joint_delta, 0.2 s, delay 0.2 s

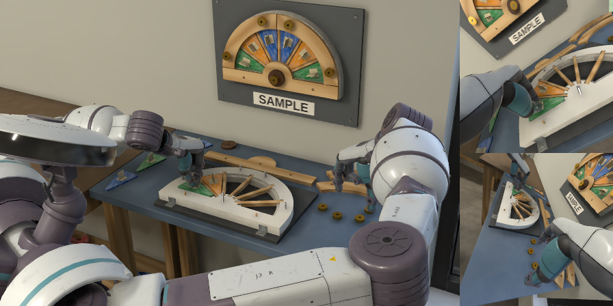R joints 137 36 -95 77 126 -68 -51, 846 -89 950, 0 1 -100, 5 100 1, 60, tips 21 3 154, 21 113 155, 9 54 93. L joints 101 70 -55 138 47 -96 78, 634 298 902, 12 4 -99, -94 -33 -13, 0, tips 22 -50 153, 25 -67 155, 9 -56 78. Torso joints 267. Camera -110 -924 1755, 51 72 -48, 80 -60 -5

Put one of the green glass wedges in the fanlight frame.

Rt500500500i500500500m500500500 L500503502498503510490500t503487495i502514495m500500500
